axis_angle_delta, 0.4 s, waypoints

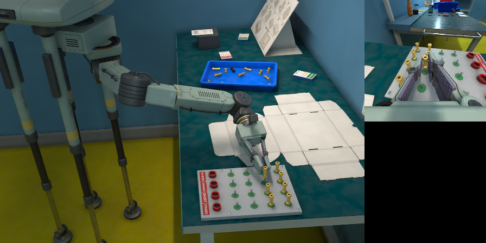R 899 -220 66, 55 -77 -34, -82 -58 0, 13. Base. Camera 1121 -1182 839, -38 76 -53, 91 41 -7

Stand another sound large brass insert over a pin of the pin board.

position: 0.0 0.0 -2.0; gripper: 0.8
